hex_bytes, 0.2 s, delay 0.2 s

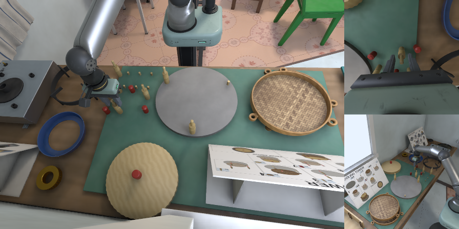R -290 581 366, 0 100 0, -99 0 11, 36. Camera 668, -10 88 46, 99 11 0

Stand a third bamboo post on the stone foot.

7FE8007FA800800800FFF
